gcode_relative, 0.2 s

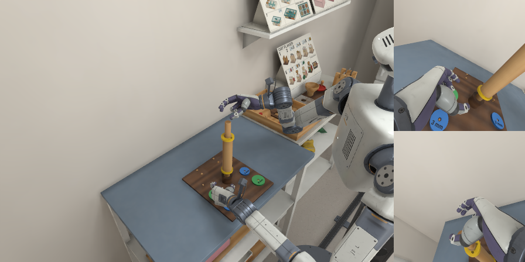R 533 -163 406, 73 57 -38, 62 -79 2, 60, tips 15 9 124, 23 84 125, 6 84 125, -10 40 66, -22 39 60. L 537 -34 108, -5 -87 -48, -100 6 0, 40, tips 15 -9 124, 15 -84 125, 7 -43 74, -10 -40 66, -21 -39 59. Base. Camera 480 733 1009, 16 -77 -61, -99 -16 -5

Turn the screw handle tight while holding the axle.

T1 G91 G1 X3.2 Y-17.8 Z19.7 A-3.0 B4.7 C6.4 S60.0
T2 G91 G1 X-0.2 Y14.5 Z11.5 A0.8 B0.1 C0.1 S40.0
